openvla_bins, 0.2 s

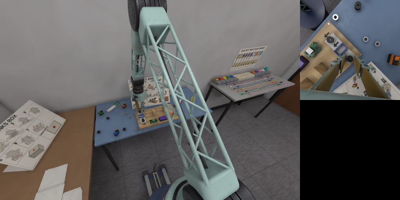R -98 103 1051, 0 75 66, -82 -38 42, 36. Base. Camera 826, 0 -75 -66

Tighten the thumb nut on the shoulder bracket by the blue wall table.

128 128 128 126 81 86 53 128 128 128
